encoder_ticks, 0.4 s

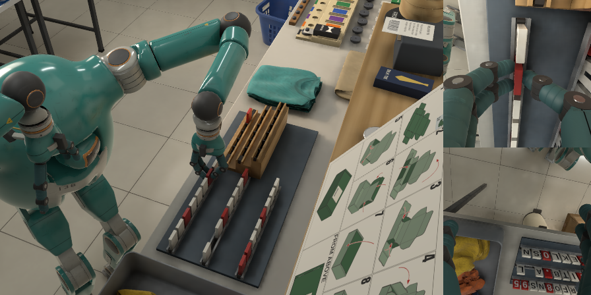R joints 137 67 -60 125 131 -100 -29, 304 -109 250, -1 0 -100, -59 81 1, 126, tips 0 -75 146, 12 74 147, -12 74 147. L joints 113 91 -82 131 -80 81 87, 394 250 55, 1 0 -100, 93 38 1, 6, tips 0 13 145, 12 -10 147, -12 -10 147. Torso joints 390. Camera 992 -318 963, -50 51 -70, 72 70 0
3607,2811,1360,3473,3541,909,1714,126,0,-75,146,12,74,147,-12,74,147,3337,3080,1116,3544,1141,2966,3042,6,0,13,145,12,-10,147,-12,-10,147,390

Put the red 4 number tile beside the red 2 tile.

3607,2811,1360,3474,3541,909,1714,126,0,-75,146,12,74,147,-12,74,147,3345,3083,1122,3543,1151,2975,3040,0,0,-3,138,12,2,142,-12,2,142,390
